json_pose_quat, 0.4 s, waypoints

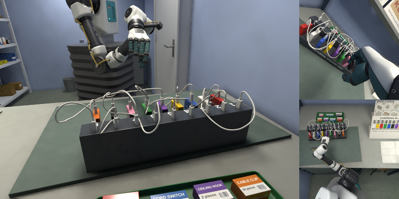R 438 -370 218, 5 -26 -96, 61 -75 24, 22, tips 15 21 125, 15 73 126, 6 44 75, -10 40 66, -21 39 59. Base. Camera 724 -953 347, -38 84 -39, 92 40 -2
{"arm": {"position": [0.438, -0.370, 0.218], "rotation": [0.135, 0.936, 0.325, -0.018], "gripper": 0.022, "thumb": [0.015, 0.021, 0.125], "index": [0.015, 0.073, 0.126], "middle": [0.006, 0.044, 0.075], "ring": [-0.010, 0.040, 0.066], "little": [-0.021, 0.039, 0.059]}, "base": [0.000, 0.000, 0.000]}

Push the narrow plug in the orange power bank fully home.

{"done": true}
